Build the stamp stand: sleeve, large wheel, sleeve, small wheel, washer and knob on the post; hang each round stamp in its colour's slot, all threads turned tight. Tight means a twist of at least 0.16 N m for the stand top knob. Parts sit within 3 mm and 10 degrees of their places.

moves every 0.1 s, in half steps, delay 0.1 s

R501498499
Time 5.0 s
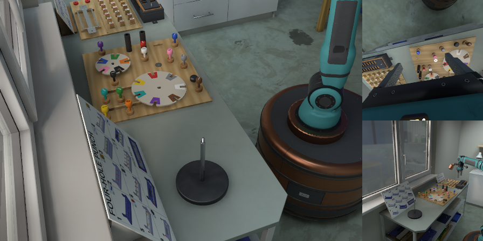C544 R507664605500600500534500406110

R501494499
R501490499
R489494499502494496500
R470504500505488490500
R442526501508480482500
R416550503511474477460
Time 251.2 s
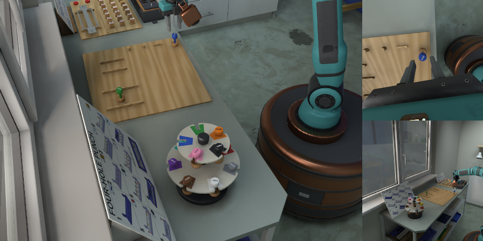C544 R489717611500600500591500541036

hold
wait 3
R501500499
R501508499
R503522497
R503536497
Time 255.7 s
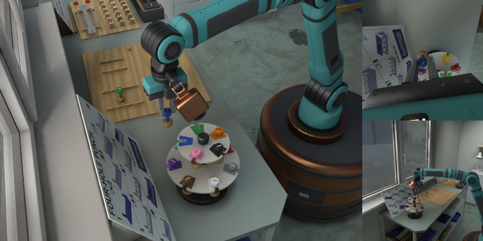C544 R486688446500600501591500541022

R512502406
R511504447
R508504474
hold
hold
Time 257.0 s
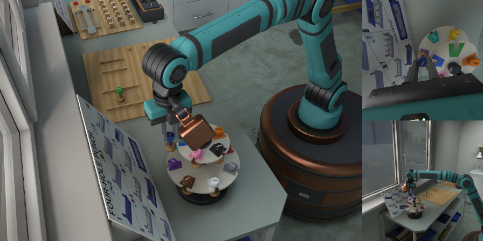C544 R488688426500600500591500541022

R501498504
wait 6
R507498502
R513498502
R528500501
R543502499
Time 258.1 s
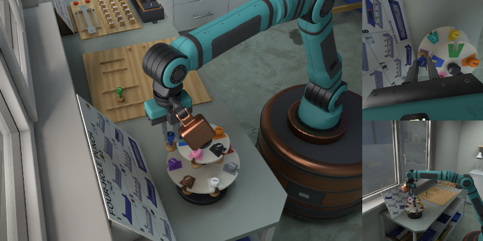C544 R489689427500600500591500541022

R548502497
R545502497
R531502499
R517504501
hold
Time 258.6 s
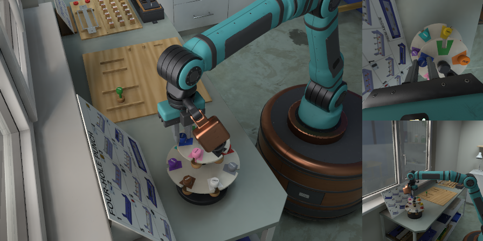C544 R497690426500600500591500541022

hold
hold
R501498501500500500515
hold
hold
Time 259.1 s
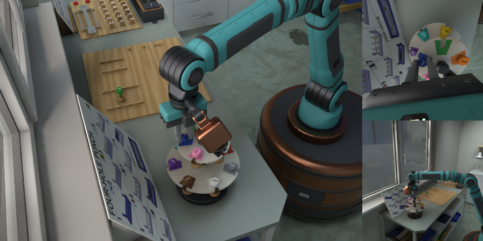C544 R498690426500600500591500541032

hold
R501494504
R501490504
R501480504
R498466507
R492454515
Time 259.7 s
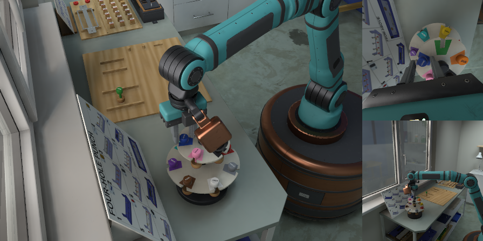C544 R498690426500600500591500541037

R477458543
R459474574
R436494609
R422512632
R413524646
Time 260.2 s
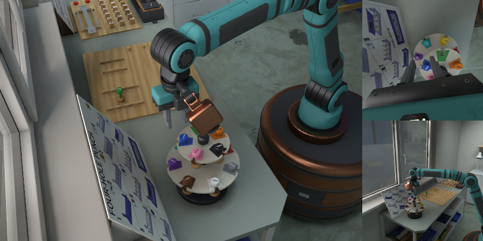C544 R491683436500600500591500541037

R410532651
R411534653
R411538653
R411542653
R411544653
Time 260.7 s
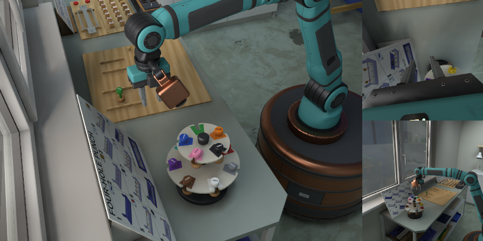C544 R472690466500600500591500542037

R412548650
R413550648
R413552648
R415556644
R421562633
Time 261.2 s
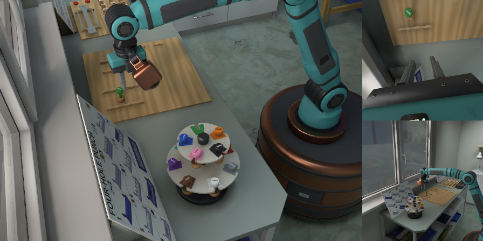C544 R453701497500600499591500542037

R432564615
R453562583
R473556548
R489540521
R497524508
